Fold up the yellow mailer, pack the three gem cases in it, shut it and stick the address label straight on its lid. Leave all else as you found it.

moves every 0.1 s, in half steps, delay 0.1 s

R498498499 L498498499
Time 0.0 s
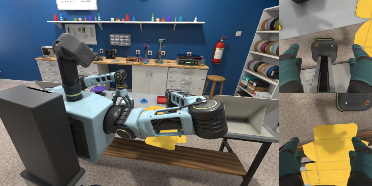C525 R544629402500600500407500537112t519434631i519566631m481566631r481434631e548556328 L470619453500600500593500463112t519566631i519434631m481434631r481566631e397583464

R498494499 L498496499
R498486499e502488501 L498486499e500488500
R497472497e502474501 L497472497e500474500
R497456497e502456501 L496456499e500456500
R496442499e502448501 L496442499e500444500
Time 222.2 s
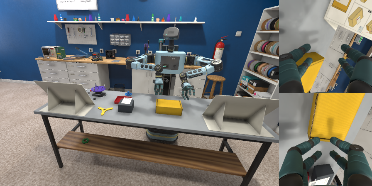C525 R537625521502594466523466409029t519477631i519522631m481522631r481478631e472572587 L613629512513563423541426446068t518542631i519459631m481459631r481541631e677568549

R330502546517438514500m500501500r500499500 L523494468553422545500m500499500
R330504546517438511500t500501500 L542490464553422545500
R328508544517440511500 L564484462552426544500
R330510546517440511500i500499500 L604476460542438537500
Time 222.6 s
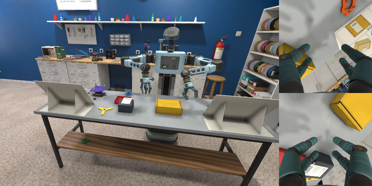C525 R510625528506597475555476420032t519476631i519524631m481524631r481476631e462571607 L617628507521586454579457455068t518542631i519458631m481458631r481542631e680568551

R330514546517440514500t500501500m500499500r500501500 L638472462533452529500e579490558
R332520547517438514500 L664488468528456525500e584494570
R333526545516438513500 L672514474530456527500e571500565
R333532545516440513500 L666552479535448530500
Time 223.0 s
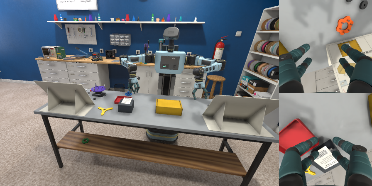C525 R482628535506599486580487442031t519477631i519523631m481523631r481476631e459570618 L639625502514597478595481475068t518542631i519458631m481458631r481542631e693567562

R334536544516440513500 L649578484538444533500
R334538544517440514500e499502502 L603568490530456524500
R342538543516444513500e501500493 L557540497
R386526534511460509500
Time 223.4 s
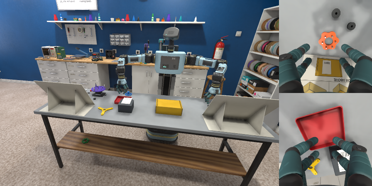C525 R455634542503600496596496472030t519477631i519523631m481523631r481477631e459570620 L661636499500600500600500500068t518542631i519458631m481458631r481542631e697570566

R437514521505478507500
R477504510
hold
hold
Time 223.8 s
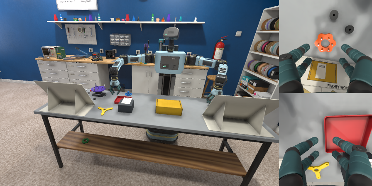C525 R444637545500600500599499485030t519477631i519523631m481523631r481477631e459570620 L662637500500600501600500502068t518542631i519458631m481458631r481542631e697570567

hold
hold
R500530503t500505500i500495500m500495500r500504500 L500532503
R499560502 L502568501
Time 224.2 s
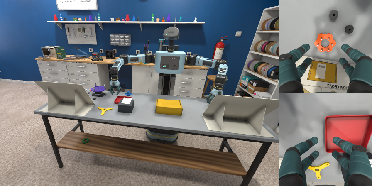C525 R444637545500600499599500485029t519477631i519523631m481522631r481477631e459570620 L662638500500600501600500502068t518542631i519458631m481458631r481542631e697570566

R499586502t500505500i500495500m500495500r500504500 L502598501
R499588502t500505500i500495500m500495500r500504500 L502602501
R500568503t500505500i500495500m500495500r500504500 L502578501
R502544504t500505500i500495500m500495500r500504500 L500550503
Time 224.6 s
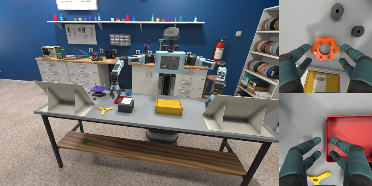C525 R443651545500600500599500485016t519484631i519517631m481516631r481482631e460574617 L662653499500600501600500502068t518542631i519458631m481458631r481542631e695575564

Rt500505500i500495500m500495500r500504500
Rt500505500i500495500m500495500r500504500 L502508504
Rt500505500i500495500m500495500r500504500
Rt500505500i500495500m500495500r500504500 Lt500494500i500506500m500506500r500494500
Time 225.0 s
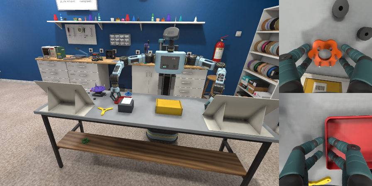C525 R444654545500600500599500485005t519490631i519511631m481511631r481486631e460574616 L662656500500600501600500502068t518542631i519458631m481458631r481542631e694576564

Rt500505500i500495500m500499500r500504500 Lt500488500i500513500m500512500r500488500
Rt500505500i500495500m500501500r500504500 Lt500488500
Rt500500499i500499500r500504501 Lt500497500i500506500m500508500r500493500
Rt500505498i500492497m500492497r500505498 Lt500499499i500504499m500504499
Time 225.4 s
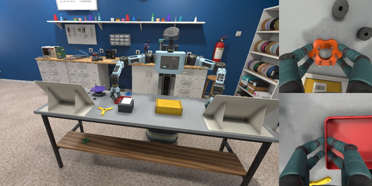C525 R443654545500600500599500485000t519493632i519509632m481511631r481491631e460574616 L662656500500600500600500502053t519534631i519465631m481464631r481536631e694576564

Rt500509495i500485492m500484493r500511494 Lt500494498i500512498m500512498r500488498
Rt500514494i500480489m500479490r500516491 Lt500488497i500519496m500519496r500481496
Rt500513493m500482491 Lt500488498m500518497
Rm500484492
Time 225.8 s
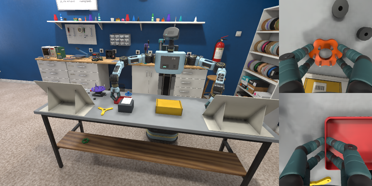C525 R443654545500600500599500485000t519493631i519507631m481507630r481493630e460574616 L662656500500600500600500502050t519533630i519467631m481466631r481534631e694576564

Lt500490499
Rt500512494
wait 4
R510498503 L500490503
R525498507 L497474503
R558498514 L486446512
R581498521 L477428520
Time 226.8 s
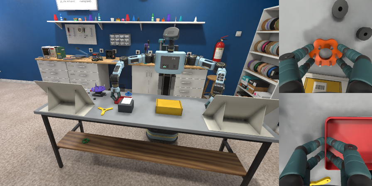C525 R446654545500600500599500485000t519494631i519507631m481507630r481493630e459574618 L662654500500600501600500502050t519533630i519467631m481466631r481534631e695575565

R572498519 L478438521
hold
hold
hold
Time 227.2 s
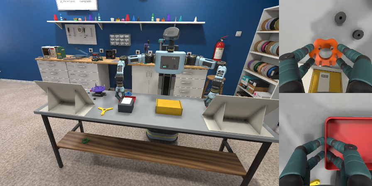C525 R456654548499600499599501485000t519494631i519507631m481507630r481493630e459573621 L659645502500600500600500502050t519533630i519467631m481466631r481534631e697573566

hold
Lt500486497i500519495m500519495r500480495
Lt500503502i500492503m500494503r500507503
Lt500506502m500490503
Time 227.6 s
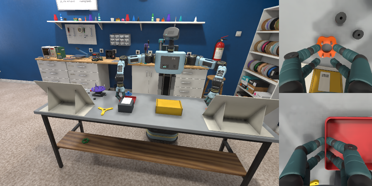C525 R456654548500600500599500485000t519494631i519507631m481507630r481493630e459573621 L659645502500600501600500502019t519520628i519485627m481484627r481516627e697573566

R502498501 Lr500513504
hold
R507498503 L502500501t500505500i500493500m500493500r500506500
R538498510i500481489r500514493 L506502499t500514500i500485500m500485500r500515500
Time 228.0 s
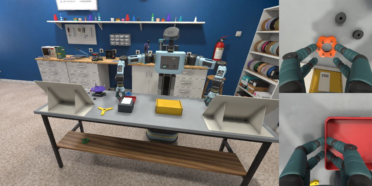C525 R456654548500600500599500485000t519494631i519507631m481507630r481493630e459573621 L659645502500600501600500502039t519528631i519473631m481473631r481528631e697573566

R575498519 L511504496
R606498524
R619498524 L508502499
R621498522
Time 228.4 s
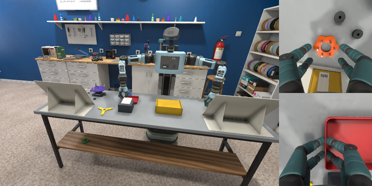C525 R467654550499600499599501485000t519494631i519507631m481507630r481493630e459573623 L660646502500600501600500502066t519541631i519459631m481459631r481541631e697573566

R620500520e502504481 L502502501
R621500515e504504470 L502518501e495500493
R622500511 L502536501e492506491
R623498507 L502548501e490510490
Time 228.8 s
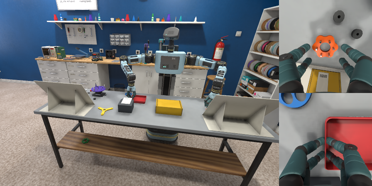C525 R487654553499600499599501485000t519494631i519507631m481507630r481493630e459574619 L660647501500600501600500502067t519542631i519458631m481458631r481542631e696573566

R623498504 L500550503e492512494
R624498499501498498500 L500540503
R622498495 L500528503t500495500i500505500m500505500r500495500
R621498490 L500516503
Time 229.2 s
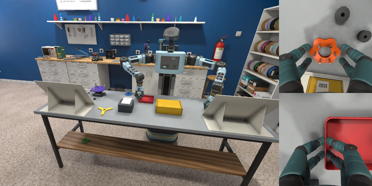C525 R507654554499600500599501485000t519494631i519507631m481507630r481493630e462577609 L660655502500600501600500502067t519542631i519459631m481458631r481542631e695575565

R620500488 Lt500495500m500505500
R621500487 Lt500496500i500505500m500505500r500495500
R621500484e555524409
R622498482e563520409 Lt500499500i500501500m500501500r500499500
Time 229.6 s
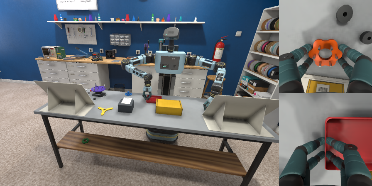C525 R527654552499600500599501485000t519494631i519507631m481507630r481493630e469581594 L660656501500600500600500502057t519536631i519463631m481462631r481538631e695576565

R616498483 L500504503t500495499i500508499m500508499r500492499
R594498488 L490502510t500490499i500516498m500516498r500484498
R566500491t500509495i500485492m500488494r500510495 L475502521t500486498i500521496m500522496r500478496
R534500496t500503499i500495498m500496499r500503499 L451502538t500489498i500517497m500518497r500483497
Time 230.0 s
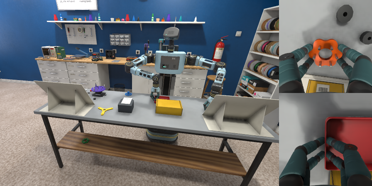C525 R545654549499600500599501485000t519494631i519507631m481507630r481493630e479584583 L659656502500600500600500502051t519534631i519467631m481466631r481535631e695575565

R516498500t500499500i500501500m500501500r500499500 L431502555t500492499i500510499m500511499r500489499
Rt500497500i500503500m500503500r500497500 L416502566t499495499i500506499m500507499r500493499
R496492502t500500499i500501500m500501500r500500499 L411502569t499497500i500503500m500504500r500496500
R481456505t500498500i500502500m500502500r500498500 L408502570t499498500i500502500m500502500r500497500
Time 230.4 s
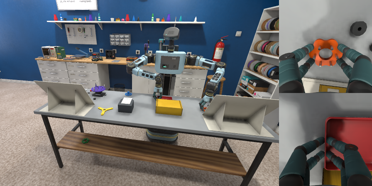C525 R548654549500600500599500485002t519491631i519509631m481508631r481490630e480585581 L649656510500600500600500502051t519534631i519467631m481466631r481535631e695576565

R457416509t500491500i500509500m500509500r500491500 L408502570t500499500i500501500m500501500r500498500e484502482
R415408516t500484501i500515500m500516500r500484501 L408502570t500498500
R378426525r500487501 L410502571t500496500i500503500m500504500r500495500
R352452535 L410502571t500494499i500505499m500507499r500492499
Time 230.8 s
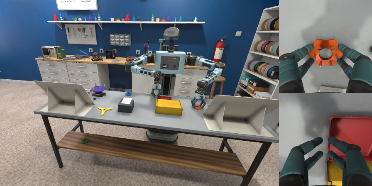C525 R540643550500600499599500486022t519481631i519519631m481518631r481481630e471578590 L634656520500600500600500502053t519535631i519466631m481465631r481536631e692577562

R342468547 L410502571t500493499i500507499m500508499r500491499
R348478565502502501500r500498500 L410502571t500494499i500506499m500507499r500492499
R354488583 L412502568t500496500i500505500m500505500r500494500
R363494597 L429502556t499497500i500503500m500504500r500496500
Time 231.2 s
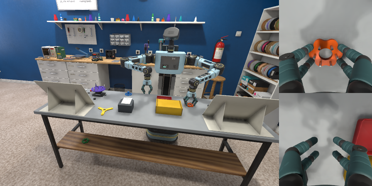C525 R515637557501600499599499485033t519475631i519525631m481525631r481476631e460573615 L620656531500600500600500502051t519534631i519466631m481466631r481535631e687579557

R365498604502502501500 L453502539t500498500i500502500m500502500r500497500
R367498608 L475502521t500499500i500501500m500501500r500499500
R368498610502502501500e531464672 Lt500501500i500499500m500499500r500501500
R370500611e548468664 L498502506t500503500i500497500m500497500r500503500
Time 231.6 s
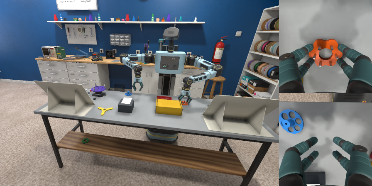C525 R493637573501600499599499484033t519475631i519525631m481525631r481475631e460566645 L612656537500600500600500502053t519535631i519466631m481465631r481536631e683581555

R375500605502502501500e556476635 L499500504t500505500i500495500m500495500r500505500
R410500577 L500490503t500506500i500493500m500493500r500506500e500490497
L502472501m500493500r500506500
R483498517 L502440501i500497500m500497500r500502500
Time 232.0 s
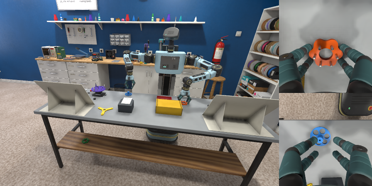C525 R474637588501600499599499484033t519475631i519525631m481525631r481475631e467563663 L611655537500600500600500502063t519540631i519461631m481460631r481541631e683579554

L503410500
L502388501m500501500r500499500
L502386501
L500416503
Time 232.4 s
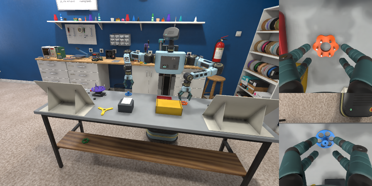C525 R473637589500600500599500483033t519475631i519525631m481525631r481475631e468562664 L611641537500600500600500502066t519541631i519459631m481458631r481542631e685574555

L502454501
hold
hold
hold
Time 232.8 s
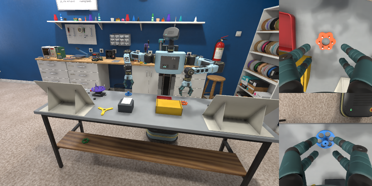C525 R473637589500600500599500483033t519475631i519525631m481525631r481475631e468562663 L611633537500600500600500502066t519541631i519459631m481458631r481542631e685572555

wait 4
R503500500
hold
hold
R502498501
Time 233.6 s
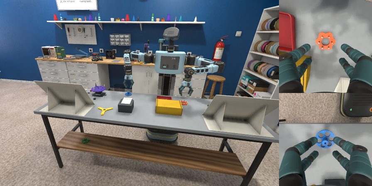C525 R473637589500600500599500483033t519475631i519525631m481525631r481475631e467563663 L611633537500600501600500502066t519541631i519459631m481458631r481542631e685572555

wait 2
R500528503
R498556506
R498580506
R498582506t500506500i500494500m500495500r500506500
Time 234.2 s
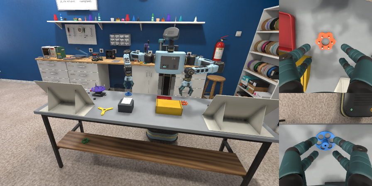C525 R473644590500600500599500483033t519475631i519525631m481525631r481475631e466562661 L612633537500600501600500502066t519541631i519459631m481458631r481542631e685572555

R500564503i500489500m500489500r500511500
R500540503t500506500i500495500
Rt500506500i500495500m500496500r500505500
Rt500501500r500501500
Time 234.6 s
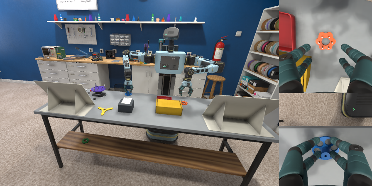C525 R472652590500600500599500483019t519482631i519518631m481517631r481483631e465563658 L611633537500600501600500502066t519541631i519459631m481458631r481542631e685572555

Rt500504498i500493498m500495498r500505498
R502500501t500505497i500489496m500490496r500510496
Rt500507497i500488495m500487495r500513495
hold
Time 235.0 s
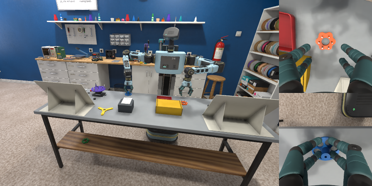C525 R473653590500600500599500483005t519488629i519509628m481516630r481484630e465563658 L611633537500600501600500502066t519541631i519459631m481458631r481542631e685572555

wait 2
Ri500499500
R503498500
R511498493
R521498483
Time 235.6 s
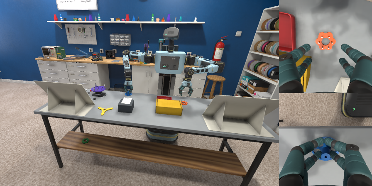C525 R473653590500600500599500483000t519490628i519505627m481516630r481484630e464563657 L611633537500600501600500502066t519541631i519459631m481458631r481542631e685572555

R540498463
R558498444
R571498431
R577498426
